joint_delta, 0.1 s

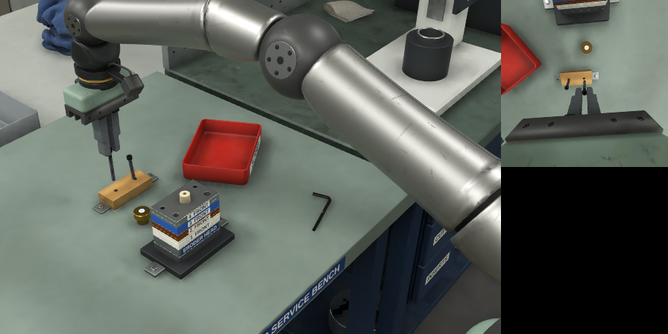R joints 6 64 19 40 -17 78 6, 755 3 114, 0 0 -100, -1 100 0, 9. Torso joints 571. Camera -35 583 741, 53 -63 -58, -77 -64 0

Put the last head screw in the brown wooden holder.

R501506498506500488500501
